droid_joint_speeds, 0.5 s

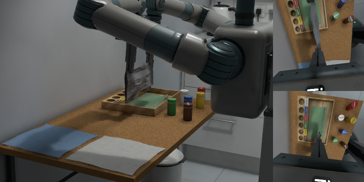R joints 100 49 -78 121 101 -101 -17, 513 -233 978, 7 1 -100, -100 -1 -7, 2. L joints 110 12 -91 105 105 -88 3, 512 -44 976, 7 1 -100, -100 -1 -7, 2. Torso joints 582. Base. Camera -316 1546 1365, 43 -86 -26, -89 -45 1

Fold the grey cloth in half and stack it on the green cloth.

[-0.10, 0.13, -0.01, -0.45, -0.24, 0.04, -0.63, 1.00, -0.10, -0.38, -0.04, -0.73, -0.13, -0.01, -0.31, 1.00, 0.001, 0.000, 0.000, 0.000]
